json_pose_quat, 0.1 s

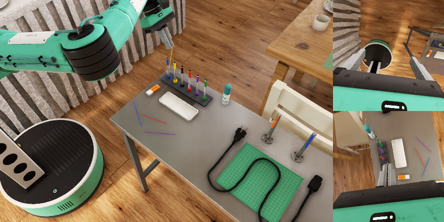R 519 -547 236, 0 -50 -86, -100 1 -1, 1. L 583 -116 391, 0 0 -100, 0 -100 0, 110. Camera -11 -1045 821, 42 43 -80, 66 -75 -5
{"right": {"position": [0.519, -0.547, 0.236], "rotation": [0.182, 0.678, -0.687, 0.185], "gripper": 0.001}, "left": {"position": [0.583, -0.116, 0.391], "rotation": [0.001, -1.000, -0.001, 0.001], "gripper": 0.110}}

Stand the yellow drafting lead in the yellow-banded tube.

{"right": {"position": [0.545, -0.528, 0.241], "rotation": [0.229, 0.668, -0.670, 0.229], "gripper": 0.000}, "left": {"position": [0.583, -0.115, 0.391], "rotation": [0.001, -1.000, -0.001, 0.000]}}
